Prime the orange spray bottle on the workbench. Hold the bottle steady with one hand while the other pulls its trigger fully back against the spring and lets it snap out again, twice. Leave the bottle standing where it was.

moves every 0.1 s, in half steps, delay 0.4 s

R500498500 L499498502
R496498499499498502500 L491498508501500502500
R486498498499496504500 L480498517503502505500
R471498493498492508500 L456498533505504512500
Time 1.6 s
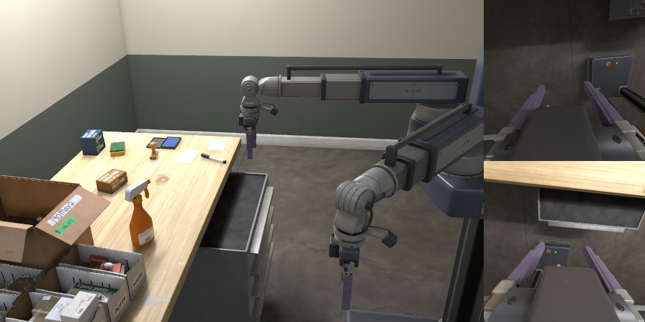C527 R502690640500600500518500598080e527627638 L550690457500600500518500598080e568627474

R454498486495488511500 L432496550507504517500
R443496482493484515500 L413494565510506522500
R437494481493484517500 L404490573509506524500
R436494478495482517500 L404486575511506524500
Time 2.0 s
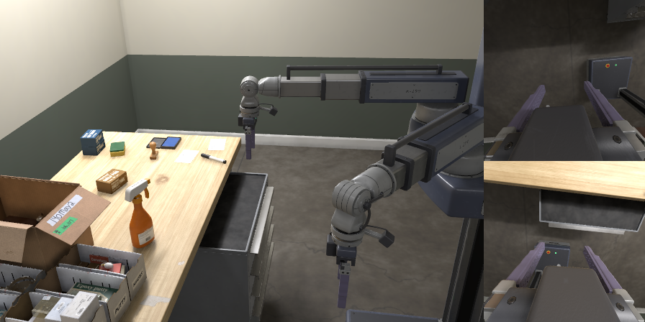C527 R499690639497600500516501599080e526627638 L545690461496600502519499598080e567627476

R438492477495482517500 L406484574511506524500
R439492475493482517500 L404482573511508526500
R439490473493482517500 L406480576511508526500
R441490474493482517500 L408476574511506524500
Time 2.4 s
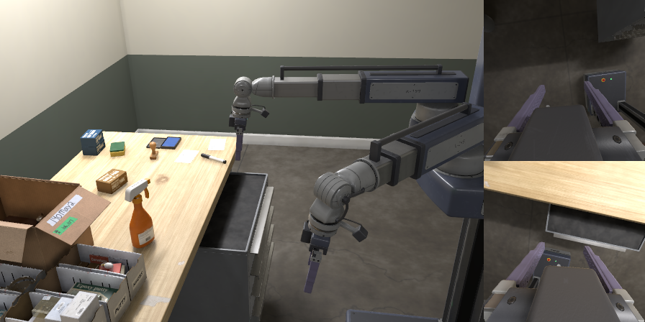C527 R487689635487599494504506600080e520627637 L527688474481598509523496597080e559627483

R441488474493482517500 L409474577513506525500
R443486474493484517500 L410470575513506527500
R444484472494484519500 L412468575511508526500
R444484470494482519500 L414466574511508526500
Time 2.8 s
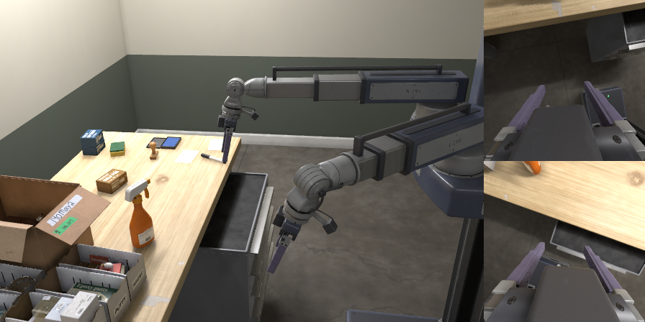C527 R473687629476596487488511599080e513627636 L505684491464591518530493595080e551627491

R446484471493482517500 L417464573511506524500
R447482469493482517500 L416462575511506524500
R449482468493484517500 L419460573511508524500
R451480468493484517500 L423456575511508526500
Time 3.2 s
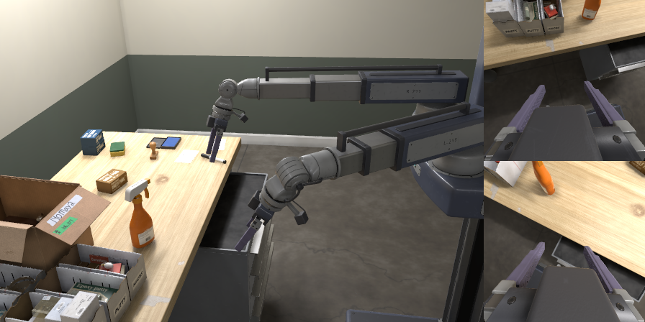C527 R461685623467592479475513596080e508627635 L487679507449582528536491593080e543627498

R451478468493482517500 L426454571511506526500
R454478467494482519500 L428452572511506524500
R456476467495482517500 L428452572513506525500
R458476466493482517500 L430450571511508524500
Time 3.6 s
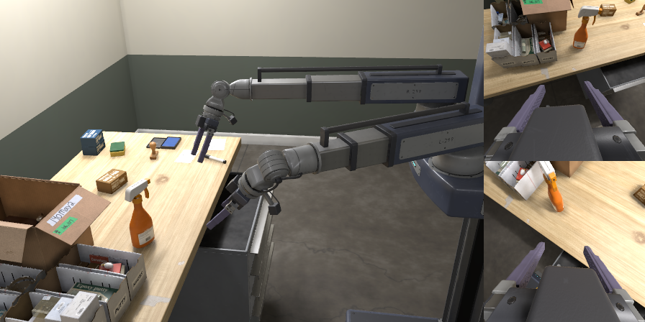C527 R451682617461587471464514592080e501627634 L472672520439571535542491591080e534627506

R458474468493482517500 L434448572511508526500
R458474466493484517500 L436446572511506526500
R460474467493484517500 L438446571511506524500
R462472467493482517500 L439444569511508524500
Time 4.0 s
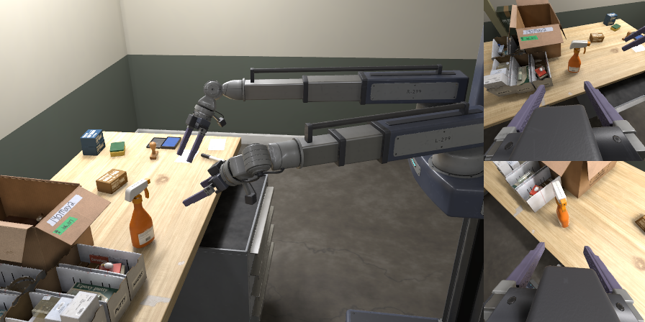C527 R442678610455581462450513586080e495627633 L457663534430557543547491588080e525627513

R464472468495482517500 L442442566511508524500
R466472467495482517500 L446442567511506524500
R469470465493484517500 L448440566511506524500
R472472468493484517500 L454442561511506524500
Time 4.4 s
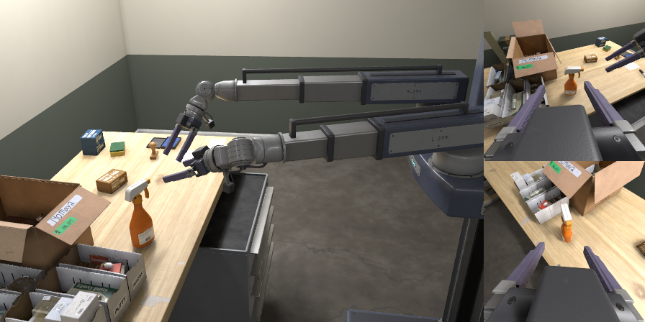C527 R432673602451572451437510577080e489627632 L442652550424539551554494584080e516627521

R473472471493484515500 L460446557510506522500
R479476475494486513500 L466452548509506519500
R484478478495488511500 L472458542507504517500
R487482481497490510500 L479464535506504514500
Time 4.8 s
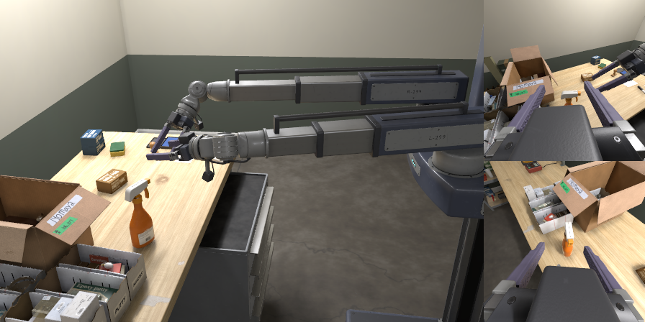C527 R426668596449565444429506570080e483627631 L432642562421524557557496582080e507627529

R490484486498492508500 L485470529505504512500
R495488490498496506500 L490478520504502507500
R498490493499498504500 L495484511503500505500
L498490506
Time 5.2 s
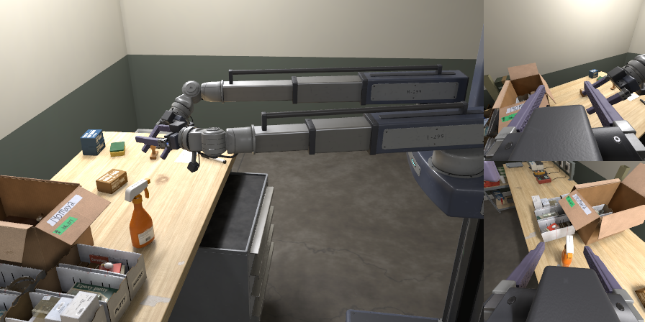C527 R422665591450559437423502563080e478627630 L426635571421511560560499580080e501627534

hold
L502496501
hold
hold
